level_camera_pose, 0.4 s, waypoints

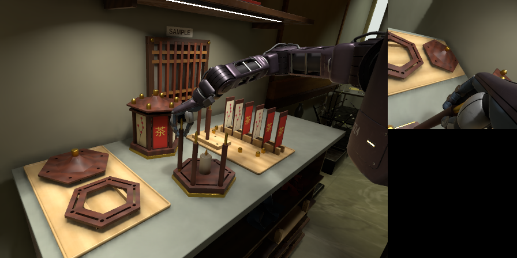R -23 277 649, -3 100 0, -95 -3 30, 8, tips 11 28 104, 19 48 106, 6 50 105, -9 36 47, -18 35 43. Base. Camera 446, 2 37 93, 100 -6 0
R494569412497600500405497530008t500500500i500500500m500500500r500500500l500500500 B500500500

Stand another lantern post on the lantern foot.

R494572412497600500405497530000t503514495i498492497m499493497
